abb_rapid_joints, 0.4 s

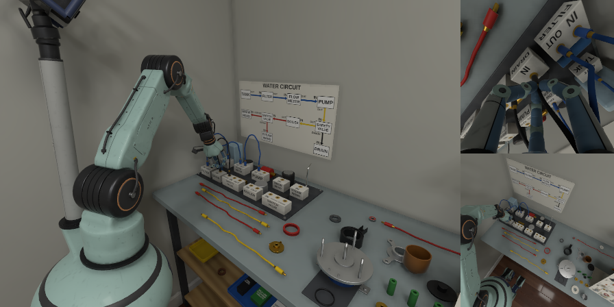R joints -28 35 97 -25 24 35, 536 262 87, 35 6 -93, 91 21 36, 3, tips 0 -8 144, 9 6 146, -8 3 146. Torso joints 274. Base. Camera -154 -593 590, 62 69 -38, 73 -68 -5
MoveAbsJ [-27.9,34.6,96.6,-24.9,23.7,35.3], vmax, fine, tool0;
g_MoveTo 3.1;
Set_thumb [0.0,-8.3,144.2];
Set_index [9.4,6.4,146.2];
Set_middle [-8.3,3.2,146.2];
Set_torso [274.1];
Set_base [0.0,0.0,0.0];

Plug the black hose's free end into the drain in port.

MoveAbsJ [-27.4,37.4,94.7,-25.3,23.0,35.4], vmax, fine, tool0;
g_MoveTo 0.0;
Set_thumb [0.0,-3.9,142.9];
Set_index [-4.5,-3.1,139.3];
Set_middle [4.4,-2.3,139.3];
Set_base [-0.1,0.0,0.0];
